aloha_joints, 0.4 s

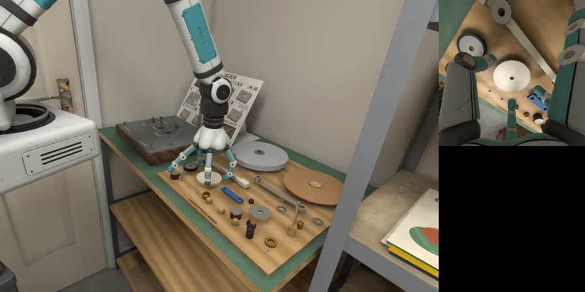R joints 28 33 121 0 27 90, 452 -205 43, 0 0 -100, -46 -89 0, 94, tips 0 -55 147, 112 -36 130, 32 44 146, -32 44 146, -112 -37 129. Torso joints 755. Base. Camera -137 -542 436, 81 43 -41, 50 -86 8
[0.483, 0.569, 2.103, 0.006, 0.465, 1.565, 0.59, 0.000, -0.055, 0.147, 0.112, -0.036, 0.130, 0.032, 0.044, 0.146, -0.032, 0.044, 0.146, -0.112, -0.037, 0.129, 0.755, 0.000, 0.000, 0.000]

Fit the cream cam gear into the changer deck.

[0.483, 0.610, 2.095, 0.007, 0.432, 1.565, 0.59, 0.000, -0.055, 0.147, 0.111, -0.037, 0.130, 0.032, 0.044, 0.146, -0.033, 0.044, 0.146, -0.112, -0.036, 0.129, 0.755, 0.000, 0.000, 0.000]
